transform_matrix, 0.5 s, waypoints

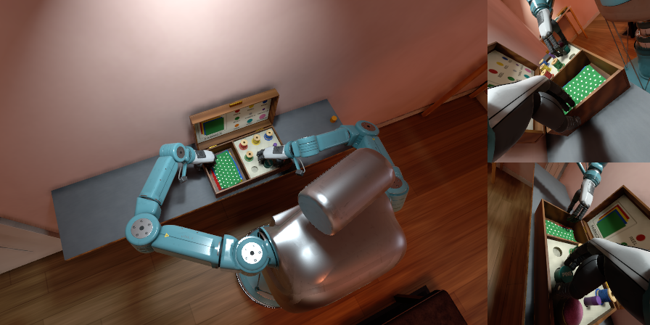R 392 -13 79, 0 0 -100, 63 78 0, 41, tips 15 19 124, 21 75 125, 4 75 125. L 477 234 66, 1 0 -100, -2 100 0, 23, tips 15 -28 124, 21 -66 126, 4 -66 126. Base. Camera 69 347 1136, 32 -23 -92, -40 -91 9
right matrix: -0.780 0.626 0.003 0.392 0.626 0.780 -0.002 -0.013 -0.003 0.000 -1.000 0.079; gripper: 0.041; thumb: 0.015 0.019 0.124; index: 0.021 0.075 0.125; middle: 0.004 0.075 0.125
left matrix: -1.000 -0.020 0.005 0.477 -0.020 1.000 0.000 0.234 -0.005 -0.001 -1.000 0.066; gripper: 0.023; thumb: 0.015 -0.028 0.124; index: 0.021 -0.066 0.126; middle: 0.004 -0.066 0.126
base: 0.000 0.000 0.000

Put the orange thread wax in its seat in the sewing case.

right matrix: -0.780 0.625 0.003 0.393 0.625 0.780 -0.002 -0.021 -0.003 0.001 -1.000 0.125; index: 0.021 0.074 0.125
left thumb: 0.015 -0.027 0.124
